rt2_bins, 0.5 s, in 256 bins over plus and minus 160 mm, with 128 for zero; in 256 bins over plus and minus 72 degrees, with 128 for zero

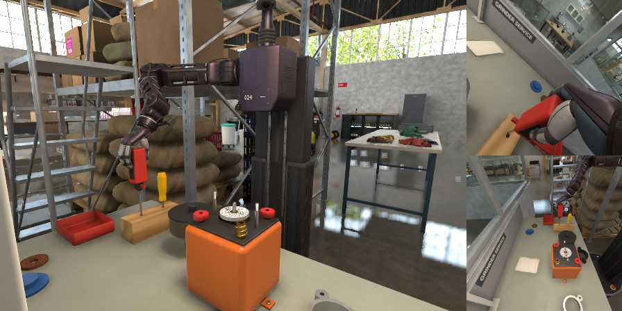R 492 -194 242, 0 0 -100, 100 0 0, 36, tips 12 11 105, 17 59 105, 3 60 105, -11 59 103, -23 54 92. Base. Camera 909 504 409, -78 -60 -18, -61 79 0

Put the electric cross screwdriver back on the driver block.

0 128 128 128 128 128 128 189 128 128 128 128 128 128 128 128 128 128 128 128 128 128 128 128 128 128
